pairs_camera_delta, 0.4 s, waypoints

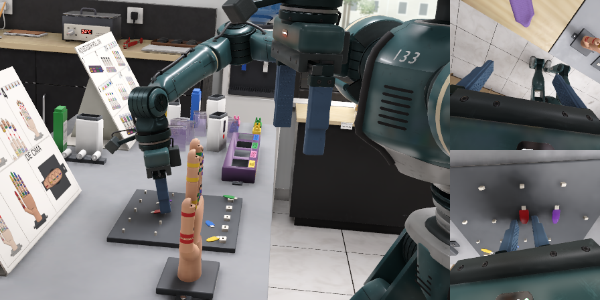R -120 108 1394, 13 96 25, -11 -23 97, 25. L 82 -23 787, -7 96 27, -19 -27 94, 110. Base. Camera 512, 7 -96 -27

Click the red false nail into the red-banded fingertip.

R: position x=-5 y=+2 z=-1 rotation rx=+0.0 ry=-0.4 rz=+25.3 | L: position x=+0 y=+0 z=+0 | base forward=+0 left=+0 turn_left=+0.0
